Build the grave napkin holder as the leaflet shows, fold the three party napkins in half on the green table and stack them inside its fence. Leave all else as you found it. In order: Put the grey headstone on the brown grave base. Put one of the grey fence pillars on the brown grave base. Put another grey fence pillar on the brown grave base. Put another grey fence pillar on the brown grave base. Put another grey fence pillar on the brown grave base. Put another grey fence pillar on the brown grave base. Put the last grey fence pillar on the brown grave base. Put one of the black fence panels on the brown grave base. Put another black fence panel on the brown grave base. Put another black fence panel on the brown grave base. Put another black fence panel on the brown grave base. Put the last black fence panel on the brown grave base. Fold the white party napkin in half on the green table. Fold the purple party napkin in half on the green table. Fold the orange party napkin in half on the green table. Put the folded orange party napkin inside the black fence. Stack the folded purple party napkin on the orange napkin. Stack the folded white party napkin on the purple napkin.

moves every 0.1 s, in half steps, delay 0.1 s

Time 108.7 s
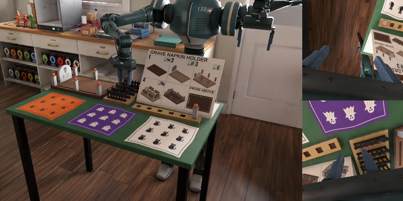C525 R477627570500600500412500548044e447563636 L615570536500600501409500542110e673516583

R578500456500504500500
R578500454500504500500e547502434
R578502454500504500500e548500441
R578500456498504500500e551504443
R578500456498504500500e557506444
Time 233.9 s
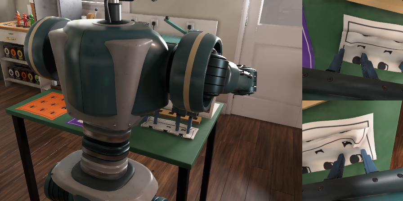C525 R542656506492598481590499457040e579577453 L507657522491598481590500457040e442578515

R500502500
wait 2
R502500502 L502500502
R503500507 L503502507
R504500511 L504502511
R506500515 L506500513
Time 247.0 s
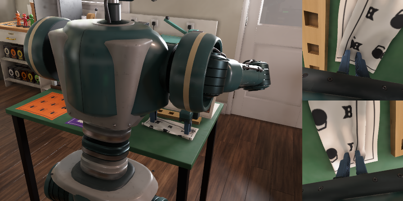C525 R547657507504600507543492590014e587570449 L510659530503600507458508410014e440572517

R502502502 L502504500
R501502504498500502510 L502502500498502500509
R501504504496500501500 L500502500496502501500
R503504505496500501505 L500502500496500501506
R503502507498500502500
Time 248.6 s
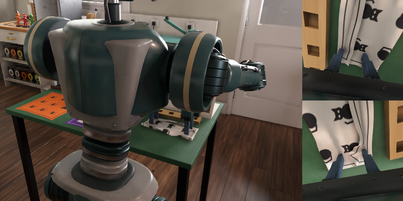C525 R549657510501600503542497591045e584571451 L511659530502600503457504410044e442573517

R502500502
R502492502 L500498502500498500500
R502480502e506482501 L500494502
R500470502500502502500e508474501 L500488500
R498468498500502502491e511482496 L500484498500500500491
R495474491e511486494 L501488496
R492482487500500500485 L502492490498500502485
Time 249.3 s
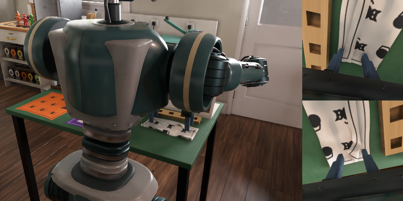C525 R549651510501600503543497590036e587567450 L510656530502600503458504409036e441571518

R489492482 L500496486
R489498480498500500487 L499500484498500500488
R489500478 L497502483
R489502480 L499502484e502494502
R492506487 L500502490500500502500
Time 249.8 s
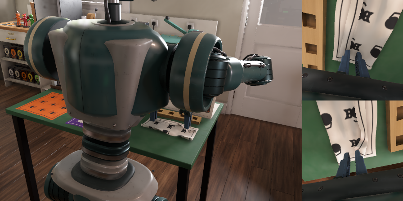C525 R546649505501600502543498590014e589566449 L510656526501600502458502409014e441571518

R497510495 L501504496
R498518500 L502508500
R500524502 L500512500
R500524500 L500512500
R500522500 L500512502
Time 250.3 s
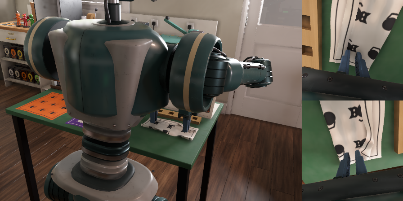C525 R545654504501600502543498590014e588569449 L510658525500600502458502409014e442572518

R500520500 L500510500
R500516500 L500508500
R500508500
hold
hold
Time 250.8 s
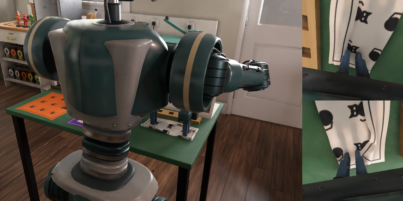C525 R545657504501600502543498590014e587570449 L510659526500600502458502409014e442572517

R500502500
hold
R500502500500498500500
R502502502500498500506 L500504500500500500504
R503502505 L500504502
R503502507498500500508 L502504502498500500507
R503502507 L502504502
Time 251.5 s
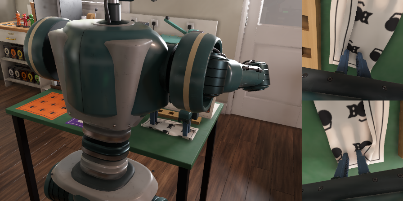C525 R546657505501600502542498591026e586570450 L511659526501600501458501409022e442572517

R503502507500500502506 L502504502500500500505
R503502507 L501504504
R503502507500500500506 L501504504500500500504
R505502509 L501504504
R503502509500500500507 L501504504500500500504
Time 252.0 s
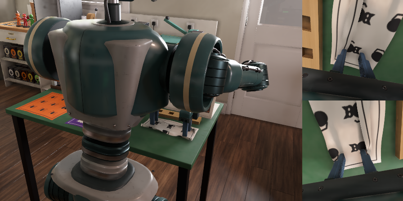C525 R546657506500600501542499591038e586571450 L511659527501600501458501409030e443573517

R503502507
R503502507498500500506 L501504504500500500504
R505502509 L501504506
R503502507500500500506 L501504506500500500504
R503502507
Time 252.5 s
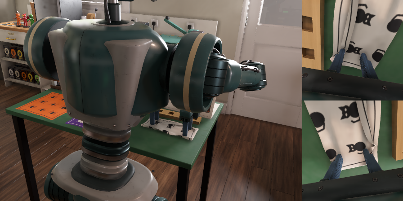C525 R547657508500600501542499591056e585571451 L512659528501600501458501409042e443573517

R503502507 L499504504
hold
L500504502
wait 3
R502502500500502500505 L500504502500500502504
R504502503
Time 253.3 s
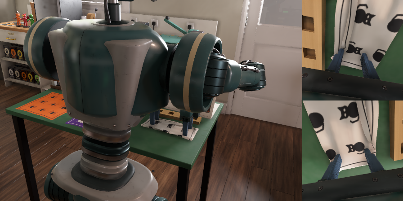C525 R547657509500600501543499590060e585571451 L512659528500600500457500409042e444573517

R503502505500500500507 L501504504502500500507
R503502507
R501502506500500500505 L501504504500500500505
R503502507
R501502504500500500505 L500504502500500500504
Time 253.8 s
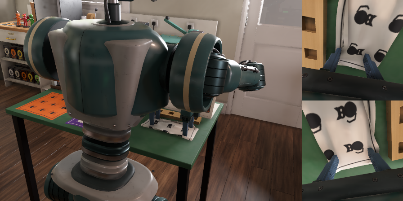C525 R548657510500600501543499590072e584571451 L512659529500600501457501410054e444573517

R503502507 L501504504
R501502504500500500505 L501504504500500500504
R503502507
R501502504500500500505 L500504502500500500504
R503502507 L501504504
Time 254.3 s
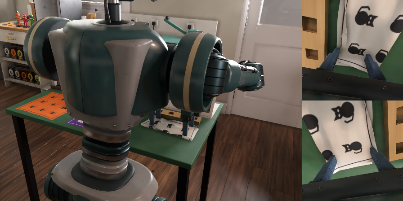C525 R549657511500600501543499590086e583572452 L512659529500600501457501410066e445573517

hold
hold
R502502502
hold
hold
L500496502
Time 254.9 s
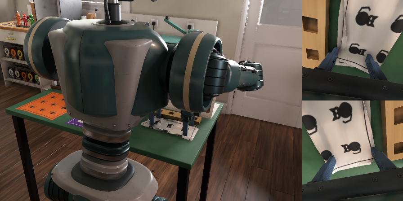C525 R549657512500600501543499590086e583572452 L512659530500600500457500410066e445573517

R500502502500500500500 L500488502
L500480502
L502476500500500500484
L507480495
L514486488500500500467
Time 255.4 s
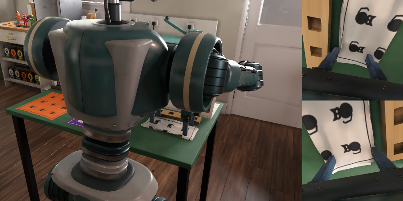C525 R549657512500600500543500590086e583572452 L513655530500600501457501410061e444571517

L519492483502500498500
L519498483502500498467
L519502483
L519502483
L512500490
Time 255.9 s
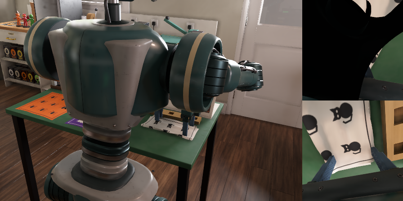C525 R549657512500600500543500590086e583572452 L517654525501600502457502410016e447571517

hold
hold
L489508502
L479518505
L475522506e486504502
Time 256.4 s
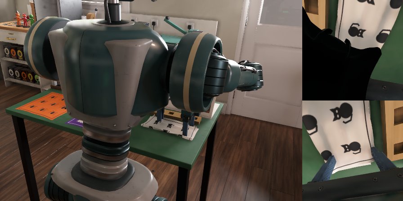C525 R549657512500600500543500590086e583572452 L517655525501600502457502410014e446572517

L481520505e489500502
Re500494502 L489516502
L496514501
L498508502
hold
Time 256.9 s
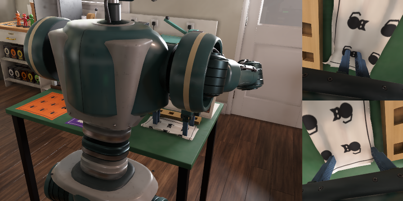C525 R549657512500600500543499590086e583571452 L513659526501600502457502410014e445572517

hold
R500502498 L498502498
R499502494 L497502493
R497502491 L495500491
R495502491 L495500491
R495502491 L495502493
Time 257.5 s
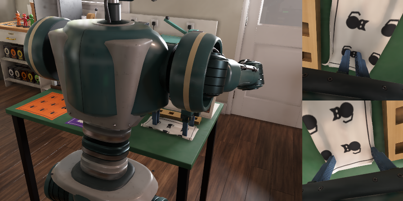C525 R548657511500600501543499590086e583571452 L513659524501600502457502410014e444572517

R495502491 L497502491
R497502491 L497500491
R497502491 L497500493
R499498494 L498498498
R498494498 L500492500
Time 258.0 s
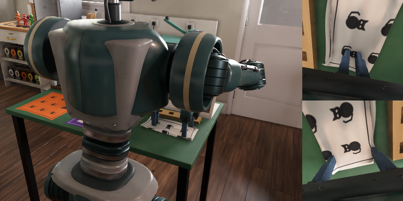C525 R548657509500600501543499590086e584571451 L512659522501600502457502410014e443572517

R500484500 L500482500
R500474502 L500474500
R500468502 L500468500
R500464500 L500464500
R502466500 L500466500
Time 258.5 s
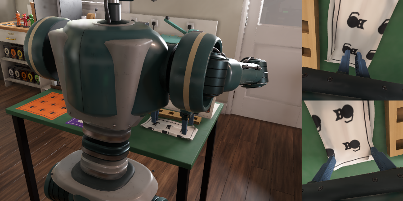C525 R547651509500600501543499590086e586567451 L512653522501600502457502410014e441569518

R500472500 L500474498
R500484500 L500484500
hold
hold
hold
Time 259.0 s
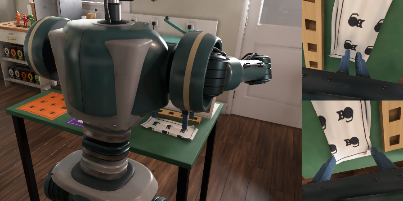C525 R548647509500600501543499590086e587565450 L512648522501600502457502410014e440567519

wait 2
B500502500
B500505500
B499509500
B499513500
L500500500 B499518500
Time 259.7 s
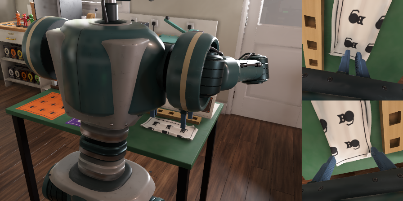C525 R544647510500600501543499590086e584565452 L508648524501600502457502410014e437567520

B499521500
B499524500
B499527501
B499530501
B498532500
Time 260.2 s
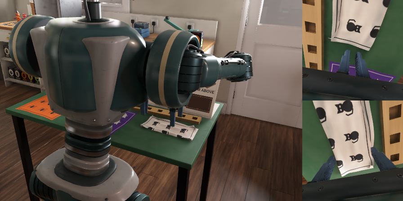C525 R532647515500600501543499590086e571565457 L496648529501600502458502409014e425567525

B498534500
B498536500
B499537501
B498538501
B498539500
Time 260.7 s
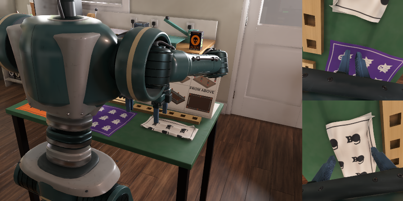C525 R513647523500600501542499591086e553565465 L478648537501600502458502409014e406567533

B498539500
B498538500
B498538501
B499537501
B499535501
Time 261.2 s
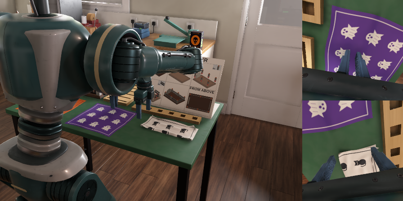C525 R494647531500600501542499591086e534565473 L458648544501600502458502409014e387567541

B498533500
B498530500
B499528500
B499525500
B499523500
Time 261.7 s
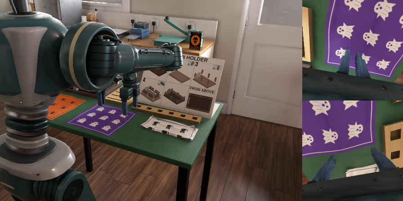C525 R479647537500600501542499591086e519565479 L443648551501600502458502409014e372567547

B499519500
B499515500
B499511500
B500508500
hold
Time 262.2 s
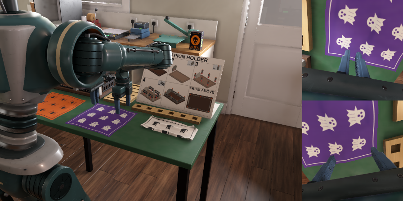C525 R472647540500600501542499591086e512565482 L436648554501600502458502409014e365567550

hold
hold
hold
hold
R497502495500500500460 L499502496500500500520
